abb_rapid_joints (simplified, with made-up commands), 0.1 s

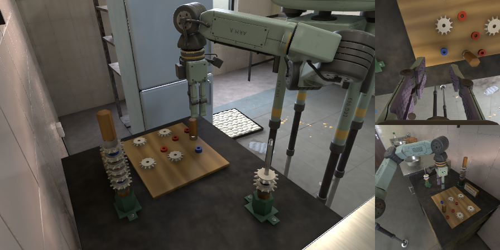R joints -41 114 72 104 62 100 135, 643 -133 191, 0 1 -100, -42 -91 -1, 41. Torso joints 585. Base. Camera 1101 343 525, -57 -64 -51, -73 69 -5
MoveAbsJ [-40.6,113.9,72.3,104.5,62.0,100.2,135.0], v10, fine, tool0;
g_MoveTo 40.7;
Set_torso [585.4];
Set_base [0.0,0.0,0.0];

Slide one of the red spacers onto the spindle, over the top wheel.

MoveAbsJ [-33.2,111.7,74.5,104.3,64.7,98.6,133.5], v400, fine, tool0;
